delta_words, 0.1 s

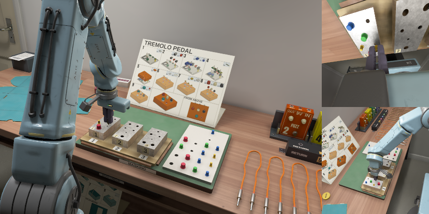R -151 488 800, 0 100 1, 92 1 -40, 5. Base. Camera 1441, 3 47 88, 100 -6 0

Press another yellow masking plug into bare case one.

R left 5 tipaway 0 close 5
